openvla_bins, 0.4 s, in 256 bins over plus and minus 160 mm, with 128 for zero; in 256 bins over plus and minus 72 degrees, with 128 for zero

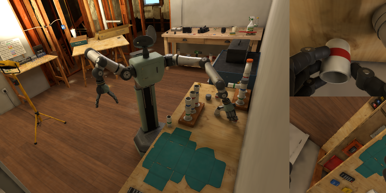R -279 47 1264, 18 89 41, 95 -26 16, 126, tips 0 -75 145, 23 74 147, 0 74 147, -23 74 147. L 750 174 1431, 53 82 23, 54 -53 66, 35, tips 0 24 144, 23 -19 145, 0 -29 147, -23 -20 146. Base. Camera 1102, -13 -82 -55

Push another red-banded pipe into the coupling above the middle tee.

128 127 128 128 128 128 255 128 128 128 128 128 128 128 128 128 128 128 128 64 65 127 133 159 150 42 128 128 128 128 128 128 128 128 128 128 128 128 128 128 128
